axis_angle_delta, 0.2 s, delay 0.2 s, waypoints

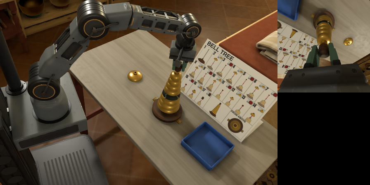R 577 -110 1039, 0 0 -100, -84 54 0, 28. Base. Camera 54 -736 1734, 33 58 -74, 91 -41 8

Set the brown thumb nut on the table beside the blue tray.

position: 0.0 0.0 2.0; rotation: -0.06 -0.23 -0.97 0.3; gripper: 1.8
base: 0.0 0.0 0.0
